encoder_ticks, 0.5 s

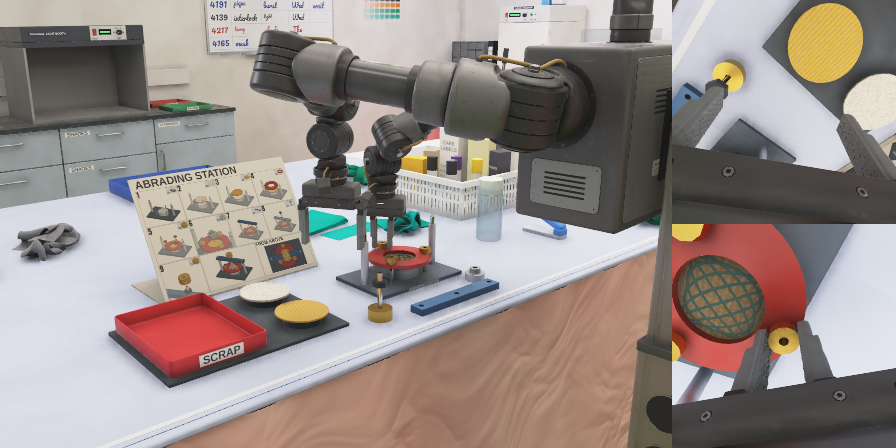R joints 90 -15 -146 40 -47 39 -144, 652 -47 74, 0 0 -100, 83 56 0, 26. L joints 102 31 -114 103 -71 6 98, 518 234 172, 0 0 -100, 90 44 0, 110. Torso joints 788. Base. Camera -500 1137 596, 72 -64 -28, -67 -74 -2
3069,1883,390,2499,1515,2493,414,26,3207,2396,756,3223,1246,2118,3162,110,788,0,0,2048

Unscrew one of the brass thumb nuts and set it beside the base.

3078,1882,366,2516,1548,2503,352,39,3206,2397,755,3223,1246,2118,3161,110,788,0,0,2048
